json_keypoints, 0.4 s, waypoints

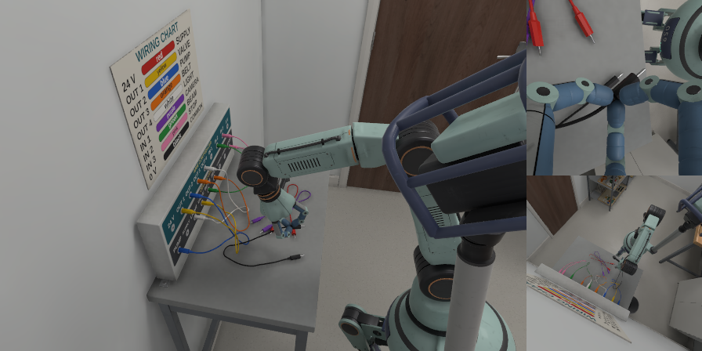R 364 59 98, -31 -22 -93, -88 44 19, 7, tips 0 -10 132, 13 7 129, -8 7 132. Base. Camera 131 664 829, 35 -68 -64, -89 -45 -2
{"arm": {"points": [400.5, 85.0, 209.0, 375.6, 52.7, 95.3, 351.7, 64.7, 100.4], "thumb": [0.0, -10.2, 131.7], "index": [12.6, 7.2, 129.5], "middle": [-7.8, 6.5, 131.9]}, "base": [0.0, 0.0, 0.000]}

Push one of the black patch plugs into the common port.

{"arm": {"points": [398.5, 70.2, 260.4, 369.9, 39.2, 147.6, 352.3, 48.1, 151.5], "thumb": [0.0, -4.6, 128.8], "index": [8.6, 5.0, 127.9], "middle": [-0.3, 0.1, 126.6]}}
